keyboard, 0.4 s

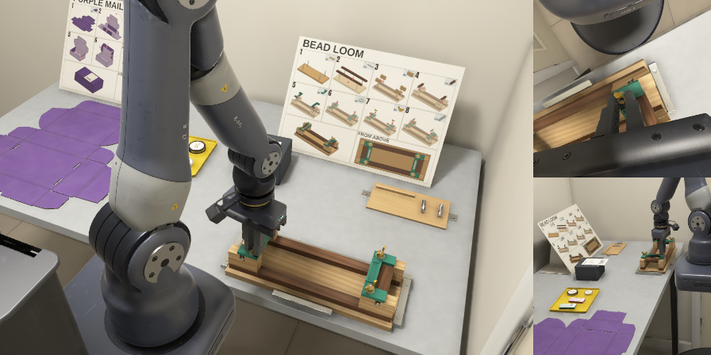R -11 697 636, -1 100 0, -84 0 54, 11. Base. Camera 789, 1 64 77, 100 -2 0

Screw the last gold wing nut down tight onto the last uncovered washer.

> q51 z28
